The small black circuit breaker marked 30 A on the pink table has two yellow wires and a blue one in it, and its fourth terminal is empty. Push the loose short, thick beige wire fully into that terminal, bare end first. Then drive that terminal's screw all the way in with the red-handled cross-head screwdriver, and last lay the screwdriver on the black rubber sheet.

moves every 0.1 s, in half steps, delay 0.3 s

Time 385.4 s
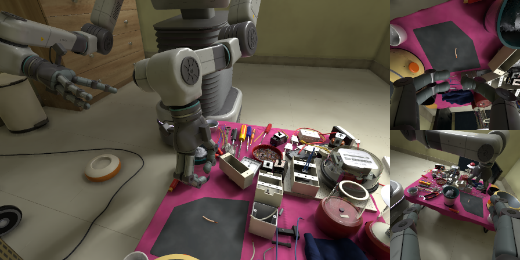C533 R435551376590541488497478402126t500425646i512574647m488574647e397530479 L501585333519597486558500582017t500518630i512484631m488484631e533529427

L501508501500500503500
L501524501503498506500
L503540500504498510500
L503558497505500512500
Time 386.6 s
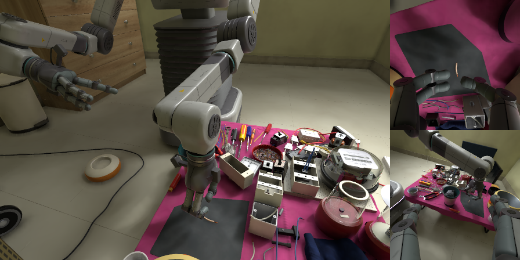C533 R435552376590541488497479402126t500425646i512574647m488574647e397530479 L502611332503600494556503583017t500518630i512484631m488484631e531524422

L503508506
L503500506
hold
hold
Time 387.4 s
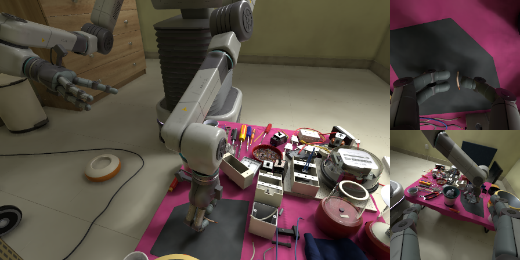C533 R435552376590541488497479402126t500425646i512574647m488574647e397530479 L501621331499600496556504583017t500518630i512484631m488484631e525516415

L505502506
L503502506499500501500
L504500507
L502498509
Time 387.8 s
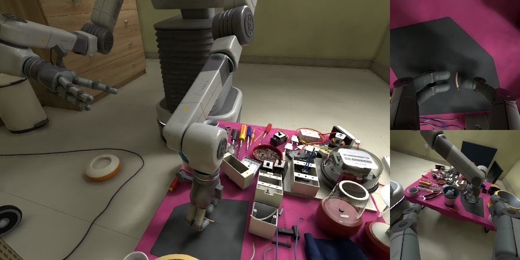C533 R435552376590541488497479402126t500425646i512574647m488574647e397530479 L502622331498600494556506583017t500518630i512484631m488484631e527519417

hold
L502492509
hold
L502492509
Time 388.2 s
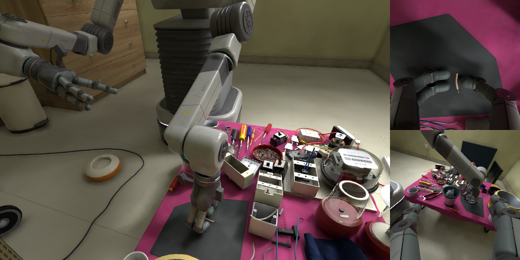C533 R435552376590541488497479402126t500425646i512574647m488574647e397530479 L502624331498600493556507583017t500518629i512484631m488484631e525516415

hold
hold
hold
Lt500497500i500503500m500503500
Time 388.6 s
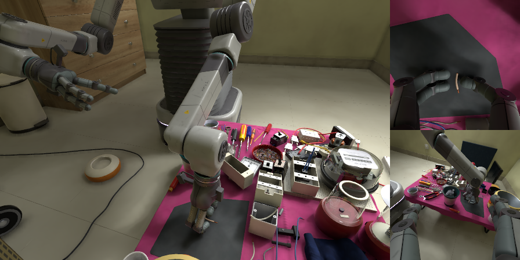C533 R435552376590541488497479402126t500425646i512574647m488574647e397530479 L502624331498600493556507583016t500517629i512484631m488484631e526516415

Lt500495500i500505500m500505500
Lt500495500i500505500m500505500
Lt500496500i500505500m500505500
Lt500497500i500505500m500505500
Lt500497500i500505500m500505500
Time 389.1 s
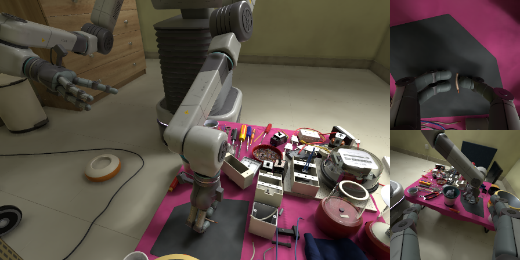C533 R435552376590541488497479402126t500425646i512574647m488574647e397530479 L502624331498600493556507583010t500514629i512487631m488487631e525516415

Lt500497500i500505500m500505500
L502492509t500496500i500504500m500504500
Lt500496500
L502494509t500500499i500501499m500501499
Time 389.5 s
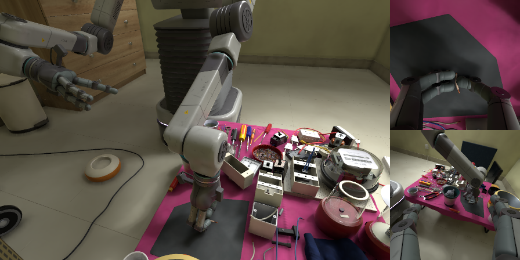C533 R435552376590541488497479402126t500425646i512574647m488574647e397530479 L502624331498600493556507583001t500510629i512493631m488493631e525516415

Lt500498498i500503498m500503498
hold
Lt500497498
hold
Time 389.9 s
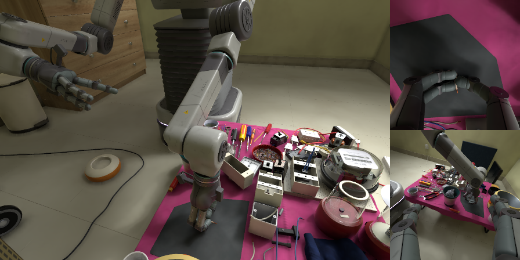C533 R435552376590541488497479402126t500425646i512574647m488574647e397530479 L502624331498600493556507583000t500509630i512494631m488494631e525515415

hold
L502490509
L501486510
L502474511
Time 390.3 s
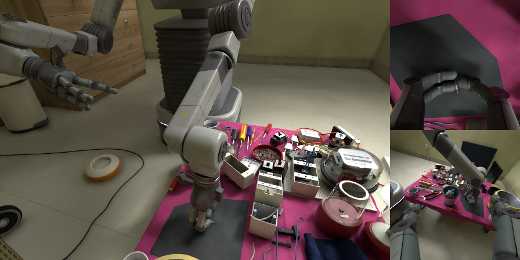C533 R435552376590541488497479402126t500425646i512574647m488574647e397530479 L502624331498600493556507583000t500509629i512495631m488494631e525515415

L505458512499498501500
L511438512500494503500
L511420515498492504500
L513406518500488506500
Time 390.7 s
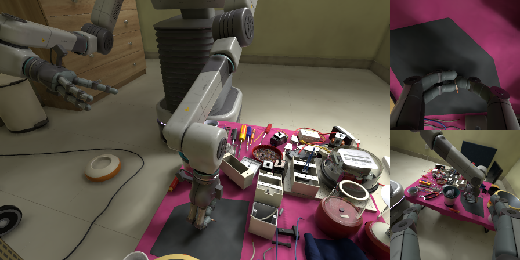C533 R435552376590541488497479402126t500425646i512574647m488574647e397530479 L502621332498600493556507583000t500509629i512495631m488495631e528520418

L520400525500486506500
L527400532500484508500
L535412547500482508500
L546432559500480508500
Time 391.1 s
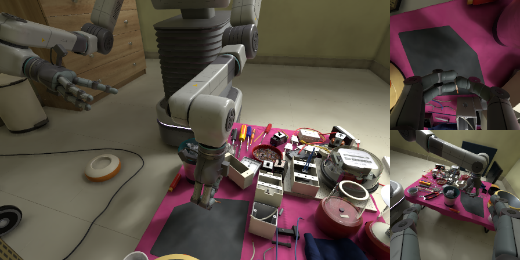C533 R435552376590541488497479402126t500425646i512574647m488574647e397530479 L505605335495600493549509586000t500509629i512495631m488495631e536531429

L553450570501478510500
L562468579499476511500
L564480582499476511500
L567492585501476510500
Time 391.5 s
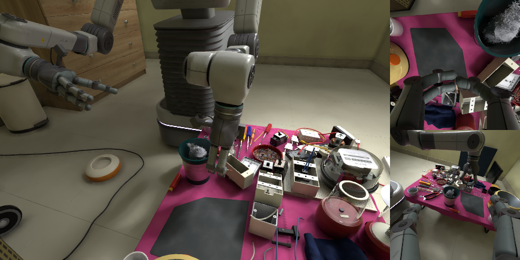C533 R435552376590541488497479402126t500425646i512574647m488574647e397530479 L513589345490599491537512592000t500509629i512495631m488495631e541538441

L567498585502476511500e507514588
L568502589501476513500
L567504588499476511500
L564514582500478508500
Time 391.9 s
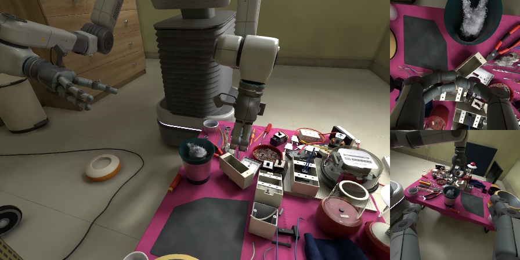C533 R435552376590541488497479402126t500425646i512574647m488574647e397530479 L526585362484598488519515597000t500509629i512495631m488495631e546545461

L566526584501478510500e523494590
L563536581501478510500e537488588
L562544579500480508500
L556550573500482508500e532480576
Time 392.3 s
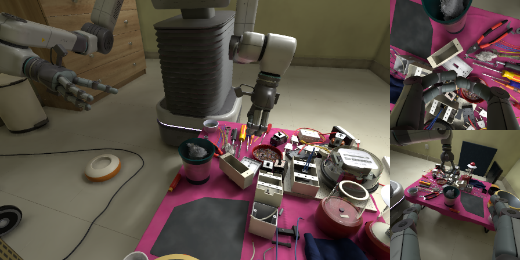C533 R435552376590541488497479402126t500425646i512574647m488574647e397530479 L540588380478596484501516599000t500509629i512495631m488495631e548546482

L548552564501484507500e537480564
L544556557500486506500e527482551
L538556547498490504500e508484536
L528552537500494503500
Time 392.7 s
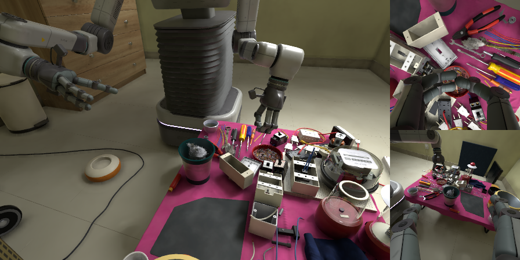C533 R435552376590541488497479402126t500425646i512574647m488574647e397530479 L552598396475595481486516598000t500509629i512495631m488495631e554542500

L520544528499496501500
L515532519
L509520513500498500500
hold
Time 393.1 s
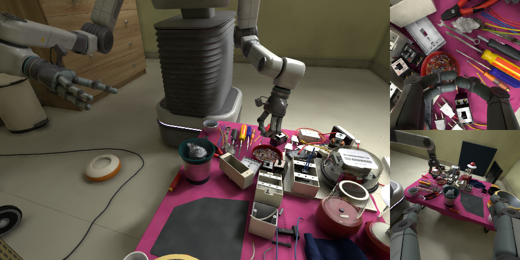C533 R435551376590541488497479402126t500425646i512574647m488574647e397530479 L559609404473594479479515597000t500509629i512495631m488495631e557538509

hold
hold
L500498500
hold
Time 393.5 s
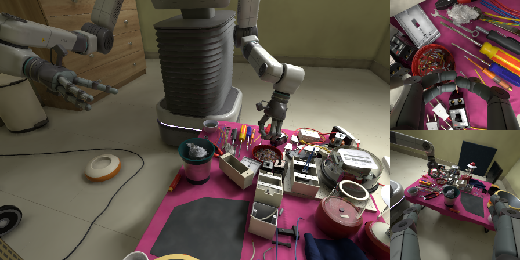C533 R435552376590541488497479402126t500425646i512574647m488574647e397530479 L561613407473594479478515596000t500509629i512495631m488495631e558538511

L501500501
L501504501
L506512503
L507516505501500501500
L508518503
L507516502
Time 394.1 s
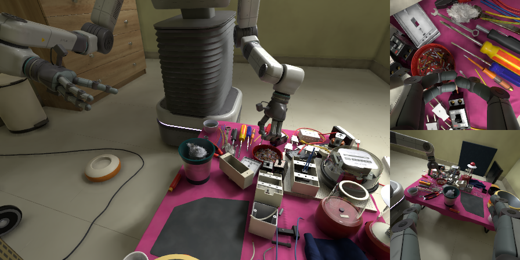C533 R435552376590541488497479402126t500425646i512574647m488574647e397530479 L561614407473594479478515596000t500509629i512495631m488495631e558538511

L506512503
L506506503
L503502503
L503500503
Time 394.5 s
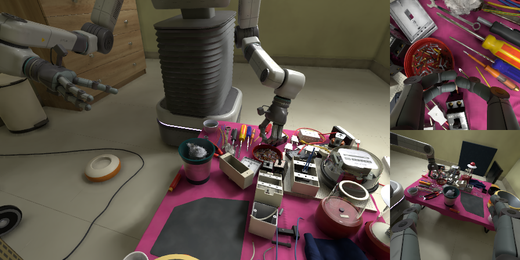C533 R435552376590541488497479402126t500425646i512574647m488574647e397530479 L563618407473594480478515596000t500509629i512495631m488495631e559538510

hold
hold
hold
Lm500503498
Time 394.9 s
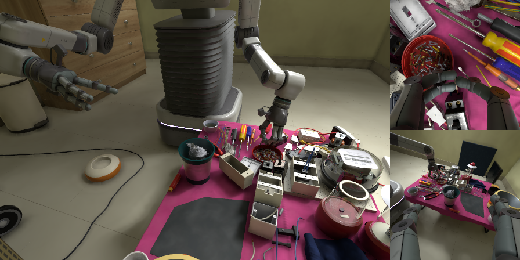C533 R435552376590541488497479402126t500425646i512574647m488574647e397530479 L564619408473594480478515596000t500509629i512495631m488495631e559538510

hold
L499498499
hold
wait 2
L501496501
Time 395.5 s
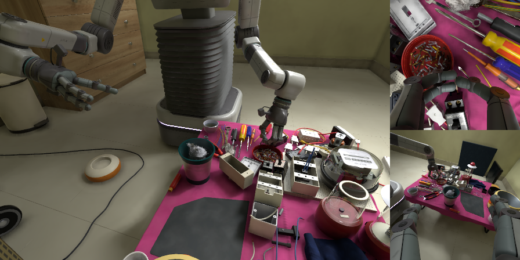C533 R435552376590541488497479402126t500425646i512574647m488574647e397530479 L564619408473594480478515596000t500509629i512495631m488495631e559538510

hold
L503496503
hold
L504498504
hold
L504498504
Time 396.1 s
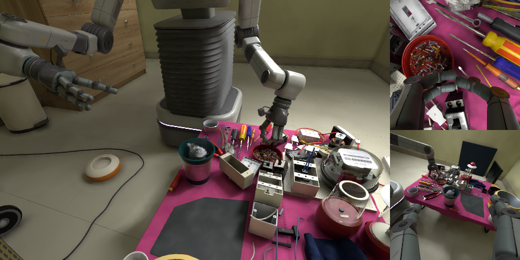C533 R435552376590541488497479402126t500425646i512574647m488574647e397530479 L564619408473594480478515596000t500509629i512495631m488495631e559538510

L503498503
L503500503
hold
L501498501
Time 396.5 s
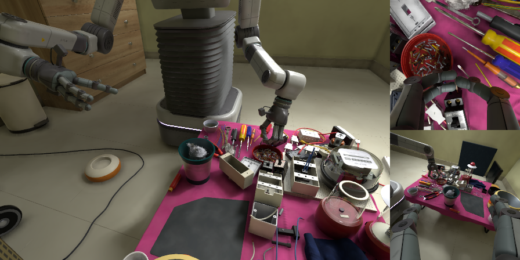C533 R435552376590541488497479402126t500425646i512574647m488574647e397530479 L564619408473594480478515596000t500509629i512495631m488495631e559538510

L500496500
L499496499
hold
L497498500
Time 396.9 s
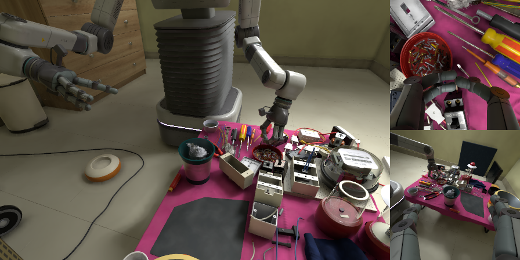C533 R435552376590541488497479402126t500425646i512574647m488574647e397530479 L565620408473594480478515596000t500509629i512495631m488495631e559538510

hold
hold
hold
L500496500t500499499i500501499m500502499
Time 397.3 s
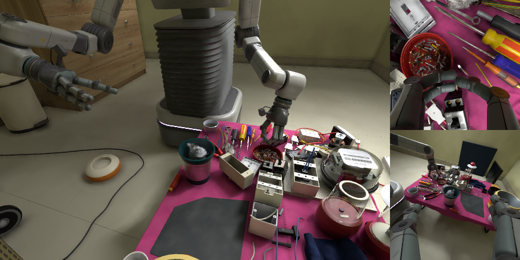C533 R435552376590541488497479402126t500425646i512574647m488574647e397530479 L564620408473594480478515596000t500509629i512495631m488495631e559538510

Lt500499500i500501500m500501500
Lt500501500i500499500m500499500
Lt500502500i500498500m500498500
Lt500503500i500497500m500497500
Lt500506500i500492500m500492500
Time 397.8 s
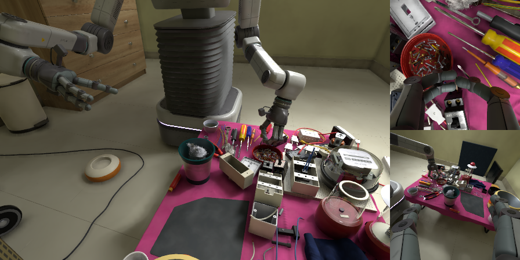C533 R435552376590541488497479402126t500425646i512574647m488574647e397530479 L564619408473594480478515596000t500510629i512495631m488495631e559538510

Li500492500m500492500
hold
hold
hold
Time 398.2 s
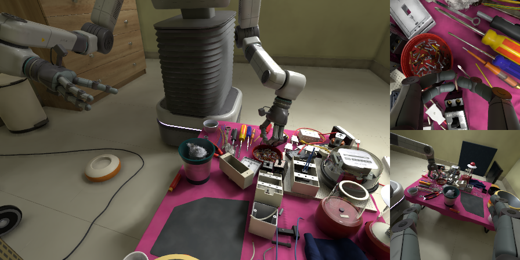C533 R435552376590541488497479402126t500425646i512574647m488574647e397530479 L564619408473594480478515596004t500513629i512491631m488491631e559538510

Lm500499500
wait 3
L500496500
L500492500
L500486500
L500478503
